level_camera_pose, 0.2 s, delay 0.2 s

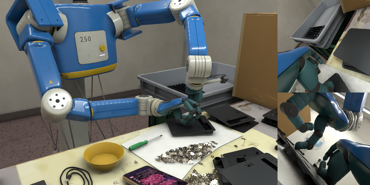R 194 363 736, 62 49 -61, 40 -87 -29, 0, tips 20 39 103, 18 62 108, 6 34 76. L 217 382 856, 9 99 -9, 7 -10 -99, 34, tips 15 -10 115, 15 -84 116, 6 -34 76. Base. Camera 1155, 0 33 94, 100 0 0
R548591434562549439540413471000t500500500i500500500m500500500 L554596464509599491507490401034t500500500i500500500m500500500 B500500500

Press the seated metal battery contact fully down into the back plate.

R548591434562549439540413472000t501499501m500501499 L554596464509599491507490401035t500501499m500499499
